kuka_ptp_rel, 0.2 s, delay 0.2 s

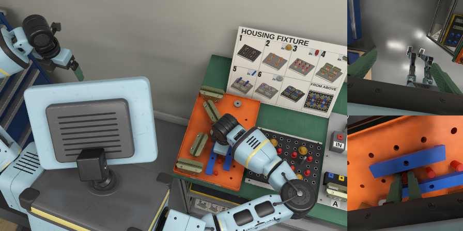R joints 120 57 -95 119 88 -86 -27, 444 -257 36, 0 0 -100, -100 0 0, 12. L joints 8 134 51 99 135 -101 41, 414 293 361, 0 0 -100, 0 -100 0, 110. Torso joints 385. Base. Camera -37 -343 1294, 40 22 -89, 35 -93 -8

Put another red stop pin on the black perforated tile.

R: PTP_REL {A1 2.29, A2 0.18, A3 0.67, A4 0.07, A5 2.37, A6 -1.65, A7 -0.19}
R: GRIP(0.4)
